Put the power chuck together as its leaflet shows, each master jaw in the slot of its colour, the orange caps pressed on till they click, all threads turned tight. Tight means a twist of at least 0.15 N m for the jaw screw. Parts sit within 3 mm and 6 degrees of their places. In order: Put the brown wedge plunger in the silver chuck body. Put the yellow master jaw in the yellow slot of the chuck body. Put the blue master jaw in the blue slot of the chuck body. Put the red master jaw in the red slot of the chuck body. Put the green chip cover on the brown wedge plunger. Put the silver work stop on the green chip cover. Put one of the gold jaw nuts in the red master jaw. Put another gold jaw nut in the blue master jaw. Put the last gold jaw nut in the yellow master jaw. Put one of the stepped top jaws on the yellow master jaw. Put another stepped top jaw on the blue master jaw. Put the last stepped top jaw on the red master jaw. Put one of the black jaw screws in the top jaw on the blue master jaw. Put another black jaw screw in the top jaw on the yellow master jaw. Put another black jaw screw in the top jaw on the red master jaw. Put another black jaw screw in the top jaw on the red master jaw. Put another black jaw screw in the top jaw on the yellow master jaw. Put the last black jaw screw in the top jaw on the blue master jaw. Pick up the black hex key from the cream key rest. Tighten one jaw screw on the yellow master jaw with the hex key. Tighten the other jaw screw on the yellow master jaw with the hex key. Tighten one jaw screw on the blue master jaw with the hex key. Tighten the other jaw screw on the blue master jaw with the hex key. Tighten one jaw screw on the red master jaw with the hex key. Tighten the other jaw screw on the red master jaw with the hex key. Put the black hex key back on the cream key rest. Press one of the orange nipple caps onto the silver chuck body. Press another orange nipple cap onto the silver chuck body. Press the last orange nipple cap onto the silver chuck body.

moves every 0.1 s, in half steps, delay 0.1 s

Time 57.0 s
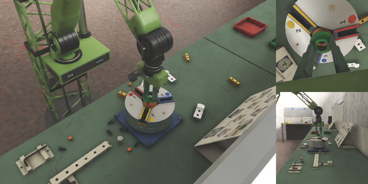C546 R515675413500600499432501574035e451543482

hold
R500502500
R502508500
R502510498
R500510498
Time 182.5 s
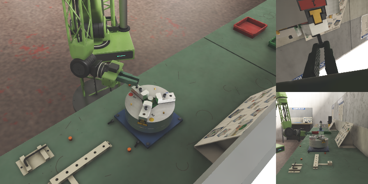C546 R507668426595510470530500595012e443553483

R502510498
R502512498
R500510500
R500498500
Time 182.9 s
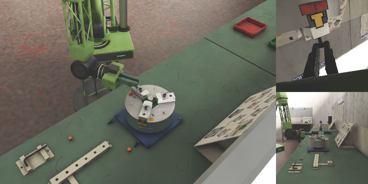C546 R507670426595509470530500595012e444554481

hold
hold
hold
hold
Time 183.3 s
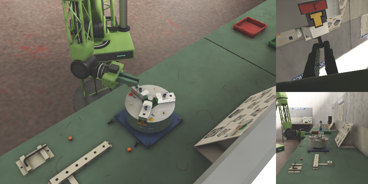C546 R507669426595509470530500595012e444554481

hold
R500496500
R500492500
R500492500
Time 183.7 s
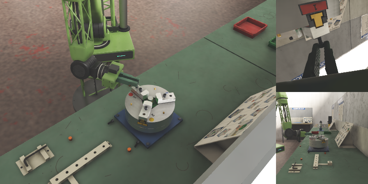C546 R507669426595509470530500595012e444554481

hold
hold
hold
R500504500
R502508500
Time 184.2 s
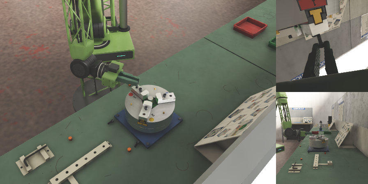C546 R507668426595509470530500595012e444553482

R502512498500498500500
R502512500
R500500500500500500500
hold
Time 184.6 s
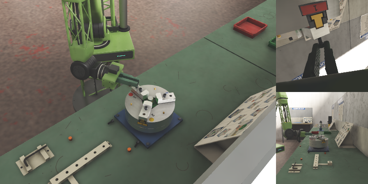C546 R507670426595509471529500596012e444555480

hold
hold
hold
hold
